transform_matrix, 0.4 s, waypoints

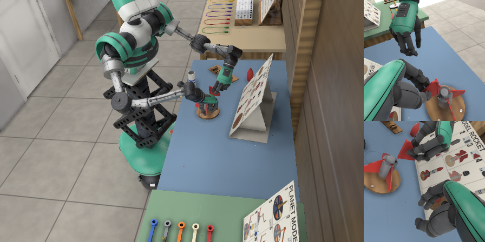R 572 -180 144, 1 0 -100, 39 92 0, 23, tips 15 28 124, 24 66 126, 6 66 126, -10 40 66, -22 39 59. L 533 -22 157, -40 -13 -91, -32 95 1, 0, tips 15 -40 124, 24 -54 125, 6 -54 125, -10 -43 56, -22 -42 51. Base. Camera 1163 -1250 1193, -43 61 -67, 86 50 -10
right matrix: -0.920 0.391 0.007 0.572 0.391 0.920 0.000 -0.180 -0.006 0.003 -1.000 0.144; gripper: 0.023; thumb: 0.015 0.028 0.124; index: 0.024 0.066 0.126; middle: 0.006 0.066 0.126; ring: -0.010 0.040 0.066; little: -0.022 0.039 0.059
left matrix: -0.858 -0.323 -0.400 0.533 -0.295 0.946 -0.131 -0.022 0.421 0.006 -0.907 0.157; gripper: 0.000; thumb: 0.015 -0.040 0.124; index: 0.024 -0.054 0.125; middle: 0.006 -0.054 0.125; ring: -0.010 -0.043 0.056; little: -0.022 -0.042 0.051
base: 0.000 0.000 0.000

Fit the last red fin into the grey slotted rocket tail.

right thumb: 0.015 0.027 0.124; little: -0.021 0.040 0.059
left matrix: -0.858 -0.326 -0.397 0.534 -0.297 0.945 -0.135 -0.022 0.419 0.002 -0.908 0.151; thumb: 0.015 -0.049 0.121; index: 0.023 -0.050 0.123; middle: 0.005 -0.050 0.122; ring: -0.011 -0.042 0.056
